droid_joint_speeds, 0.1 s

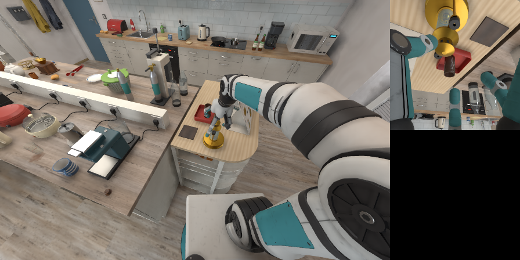R joints -7 -10 123 0 48 -34, 505 56 301, 34 4 -94, 70 65 28, 80, tips 0 -48 147, 112 -36 129, 28 39 147, -29 39 147, -113 -37 129. Torso joints 735. Base. Camera 18 185 777, 65 -2 -76, -2 -100 0

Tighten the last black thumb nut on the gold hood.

done
